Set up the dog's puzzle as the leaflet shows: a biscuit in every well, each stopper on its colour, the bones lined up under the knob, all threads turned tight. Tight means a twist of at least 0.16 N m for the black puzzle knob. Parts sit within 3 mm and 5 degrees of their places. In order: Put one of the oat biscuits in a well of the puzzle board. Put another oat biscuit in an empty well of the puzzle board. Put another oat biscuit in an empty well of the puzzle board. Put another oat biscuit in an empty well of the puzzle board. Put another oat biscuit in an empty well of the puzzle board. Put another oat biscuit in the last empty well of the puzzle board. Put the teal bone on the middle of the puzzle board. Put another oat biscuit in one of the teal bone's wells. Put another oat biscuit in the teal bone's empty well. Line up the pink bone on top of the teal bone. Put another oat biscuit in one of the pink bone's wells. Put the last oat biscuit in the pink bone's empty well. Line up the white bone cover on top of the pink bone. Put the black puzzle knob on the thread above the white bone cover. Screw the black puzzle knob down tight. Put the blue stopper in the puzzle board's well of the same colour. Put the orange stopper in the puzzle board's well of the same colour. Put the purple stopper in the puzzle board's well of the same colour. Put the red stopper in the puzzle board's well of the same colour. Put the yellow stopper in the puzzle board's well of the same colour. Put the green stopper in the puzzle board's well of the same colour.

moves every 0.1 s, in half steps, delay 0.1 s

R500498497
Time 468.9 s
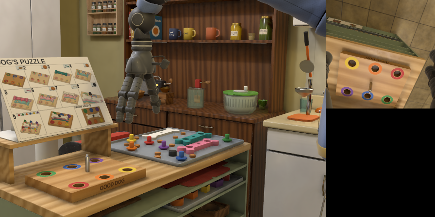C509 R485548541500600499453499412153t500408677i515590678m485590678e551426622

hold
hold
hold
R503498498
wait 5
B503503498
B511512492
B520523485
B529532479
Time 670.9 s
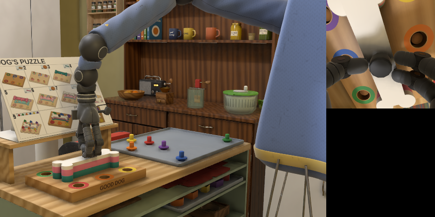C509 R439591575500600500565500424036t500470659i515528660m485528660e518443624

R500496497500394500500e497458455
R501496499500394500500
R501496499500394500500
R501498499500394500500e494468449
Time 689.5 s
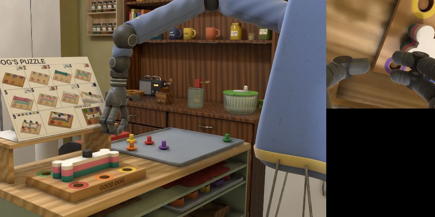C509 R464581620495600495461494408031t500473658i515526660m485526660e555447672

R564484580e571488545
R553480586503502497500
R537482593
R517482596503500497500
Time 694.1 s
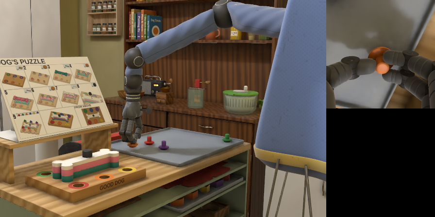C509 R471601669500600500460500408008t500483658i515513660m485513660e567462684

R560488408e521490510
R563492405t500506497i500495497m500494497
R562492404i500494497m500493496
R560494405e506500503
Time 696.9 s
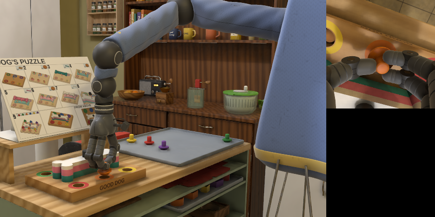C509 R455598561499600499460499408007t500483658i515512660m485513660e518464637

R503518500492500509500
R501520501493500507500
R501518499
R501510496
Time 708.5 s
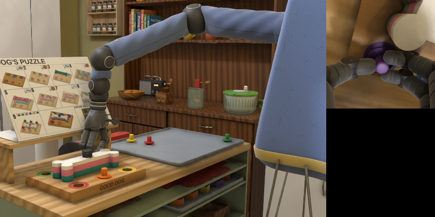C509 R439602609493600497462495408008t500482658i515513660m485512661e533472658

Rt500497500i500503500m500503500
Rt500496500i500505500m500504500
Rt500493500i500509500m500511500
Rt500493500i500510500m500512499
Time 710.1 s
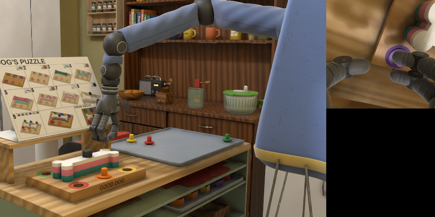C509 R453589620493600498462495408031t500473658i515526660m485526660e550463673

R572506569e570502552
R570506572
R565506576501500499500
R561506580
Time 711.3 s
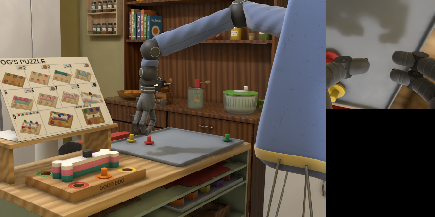C509 R484595678497600498460497408031t500473658i515526660m485526660e585464694

R508506595503500497500e501504501
R509506588
R506514562504500499500
R504522535
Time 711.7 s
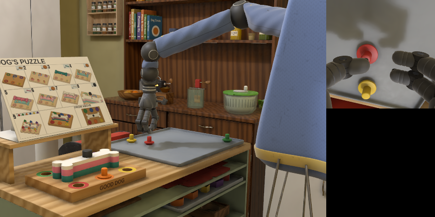C509 R486598699500600499460499408031t500473658i515526660m485526660e586465694

R501516510
R501504501
hold
hold
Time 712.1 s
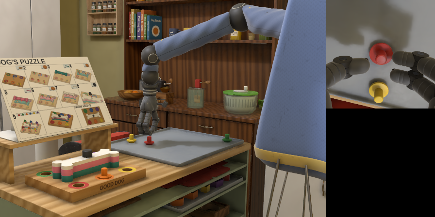C509 R486601701500600500460500408031t500473658i515526660m485526660e585467694

R501510496
R500526497
R500530497
R500522497t500505500i500496500m500496500
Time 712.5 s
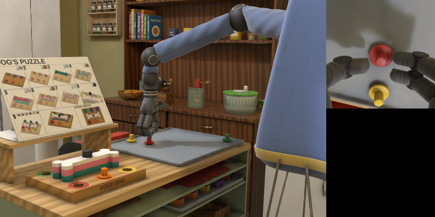C509 R486605701500600500460500408031t500473658i515526660m485526660e584470694

R501512496t500506500i500495500m500495500
R501502496500500500500i500495500
Rt500503500i500495500m500495500
Ri500495500m500495500
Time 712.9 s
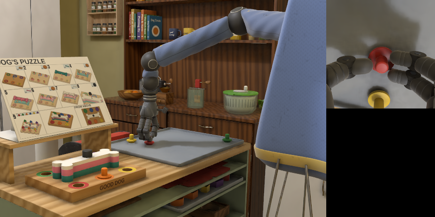C509 R486607701500600500460500408020t500478658i515520660m485520660e584471694

R500498497t500502500i500495500m500495500
Rt500503500i500495500m500495500
Rt500504500i500495500m500495500
Rt500504500i500495500m500495500
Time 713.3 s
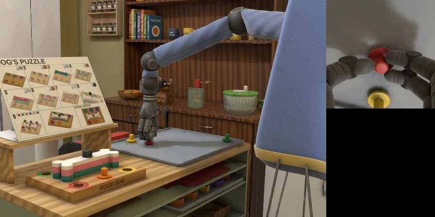C509 R486608701500600500460500408011t500481659i515515660m485515660e584471694

Rt500499500i500499500m500499500
Rt500501499i500499499m500499499
Rt500504497i500497498m500497498
Rt500507496i500495497m500495497
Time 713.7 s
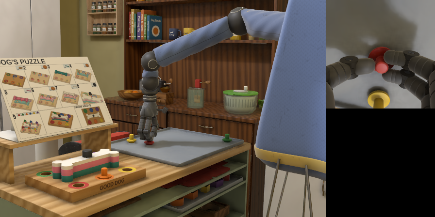C509 R486608701500600500460500408010t500482658i515514660m485513660e584471694

R500492497
R500472492t500506498i500494498m500494498
R501454479e503476497
R501458442m500494497e497474494
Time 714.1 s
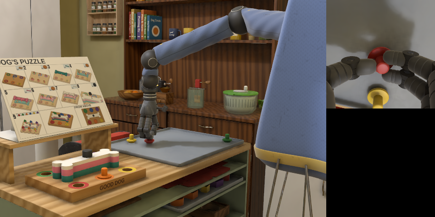C509 R486603699500600500460500408007t500483658i515512660m485513660e585468694

R501474408t500506498
R498484391
R498488388
R497488387e474498489
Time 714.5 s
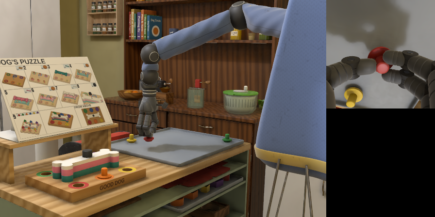C509 R485599678500600501460500408007t500483658i515512660m485513660e583465693

R499488387e467496485
R501486385e467498485
R499488387e467500485
R498488388e460502480
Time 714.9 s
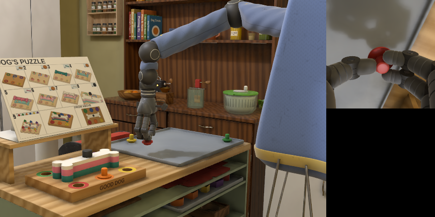C509 R485597654500600501460500408007t500483658i515512660m485513660e576463690

R498488388e455504478
R498488388e452504475
R497488387e450498471
R495488388
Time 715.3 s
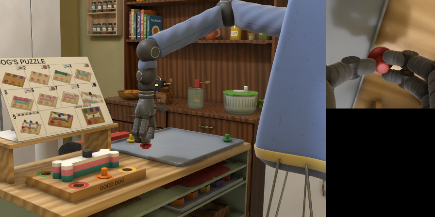C509 R484594627500600500460500408007t500483658i515512660m485513660e566462684

R492488388
R490488388
R485488387e435498452
R480486387500500500500
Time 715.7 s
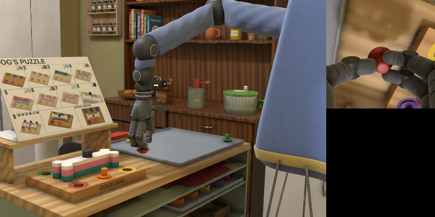C509 R481592603500600500460500408007t500483658i515512660m485513660e553462675

R477486390
R473488391
R467488394e432504435
R460488398e433502431
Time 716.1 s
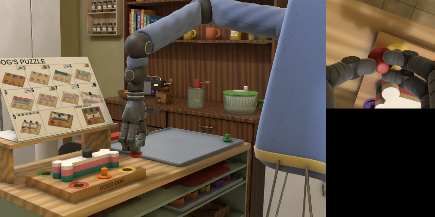C509 R476590583500600500460500408007t500483658i515512660m485513660e537462661

R451488398e435502427
R442490406e437506424
R434488410e439508420
R426488418e443508418
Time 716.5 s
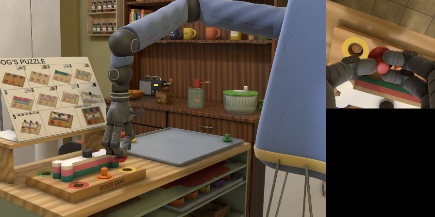C509 R463588563501600500460501408007t500484658i515512660m485513660e523462643

R420490424e446508415
R419496428t500505498i500494496m500493496e450512417
R420506430e451516413
R435524441
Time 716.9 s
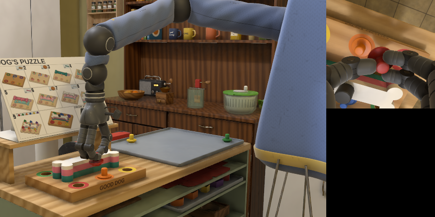C509 R444588546501600500460500408007t500483658i515512660m485513660e512463624

R450538454
R472544475
R489540489
R497522497
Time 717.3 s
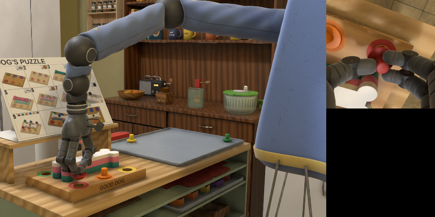C509 R438597541501600500460500408007t500483658i515512660m485513660e507471615

hold
R503498500
hold
hold
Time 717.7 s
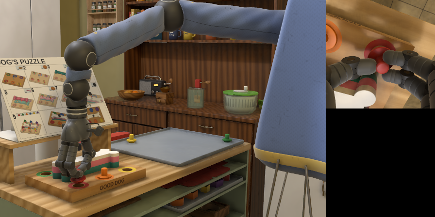C509 R438598541500600500460500408007t500483658i515512660m485513660e506471615

hold
R503500500
R504500501
hold
R501498499
hold
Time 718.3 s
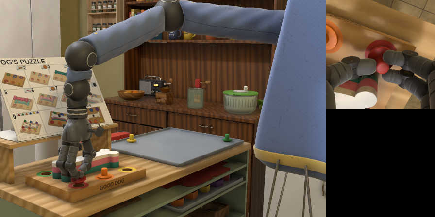C509 R438598541500600500460500408007t500483658i515512660m485513660e507472616

hold
R503508500494500506500
R503518500489500509500
R503520503
R501516501497500503500
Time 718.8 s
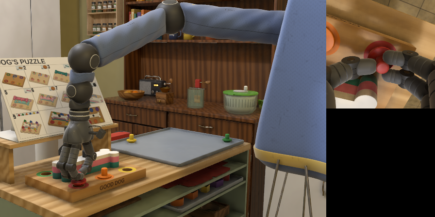C509 R438601541497600496460495408007t500483658i515512660m485513660e508475621

hold
R501502496
R501500499
hold
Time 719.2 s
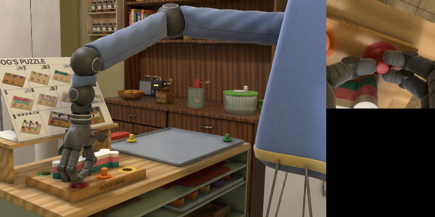C509 R438602541496600495460494408007t500483658i515512660m485513660e508476622

Rt500504499i500496498m500494497
Rt500501500i500498499m500498499
R501498499t500499500i500501500m500501500
Rt500498500i500502500m500502500
Rt500497500i500504500m500504500
Rt500495500i500505500m500505500
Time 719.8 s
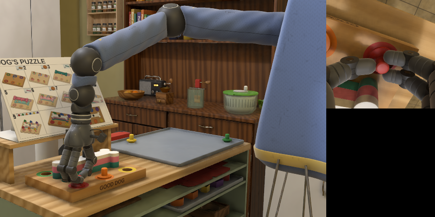C509 R438602541496600495460494408011t500481658i515514660m485515660e508476622

Rt500490500i500513500m500512500
Rt500493500i500511500
Ri500507500m500507500
Rm500502500
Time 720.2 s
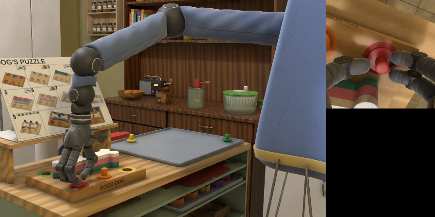C509 R438602541496600495460494408031t500473658i515526660m485526660e508476622

R501494499
R501474499
R503452500e507470507
R509434514e514454517
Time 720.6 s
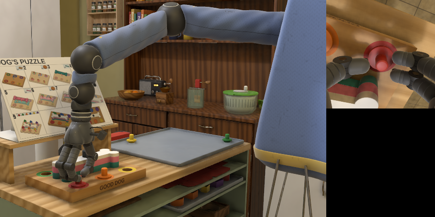C509 R438598542496600495460494408031t500472658i515526660m485526660e509473622

R516430532
R529442559
R537462579
R542482592e550484580
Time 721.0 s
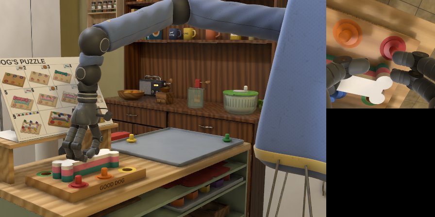C509 R445586556495600495460493408031t500472658i515526660m485526660e517464634

R544494595e553490580
R546502596e556498580
R546506596e557504579
R544508595e558504575
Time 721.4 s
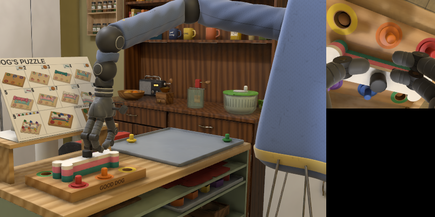C509 R455586577495600495460493408031t500472658i515526660m485526660e529462651

R544506595e561502572
R543506593e563502568
R543506596e564500563
R543508596e567498560
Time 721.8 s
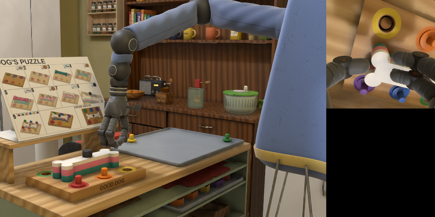C509 R463588596495600495460493408031t500472658i515526660m485526660e543462666

R542506595
R542506595
R537504596
R536506597e564504546
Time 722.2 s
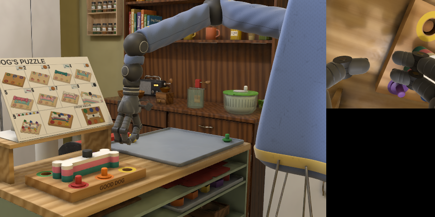C509 R472590620495600495460493408031t500472658i515526660m485526660e558463679

R534506599e561502541
R530506600e561502538
R527506600e555506532
R522506600501500499500e551504528
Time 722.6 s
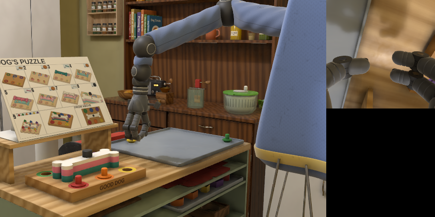C509 R478592639496600495460493408031t500472658i515526660m485526660e572462687

R516506600e543506522
R510506603e535508518
R505504603504500499500e524506513
R496504603e514508508
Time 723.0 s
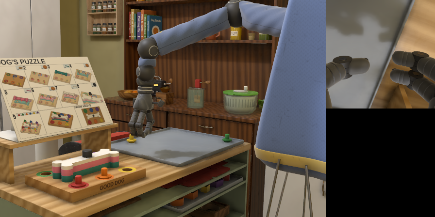C509 R481594665497600496460495408031t500472658i515526660m485526660e580463691

R486504602e499510501
R475504599504502499500e483510494
R467504596506502497500e467512487
R459504595e457516483
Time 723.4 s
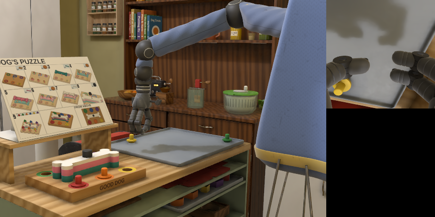C509 R476596685498600497460496409031t500472658i515526660m485526660e578464691

R457506592504500499500e450518479
R458504591504500499500
R461504582506500500500
R472514560506500500500
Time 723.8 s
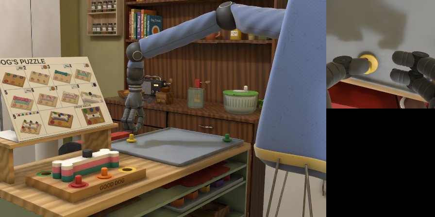C509 R467598705500600498460498408031t500472658i515526660m485526660e568468686

R483522534
R492514511e483532494
hold
R501498496
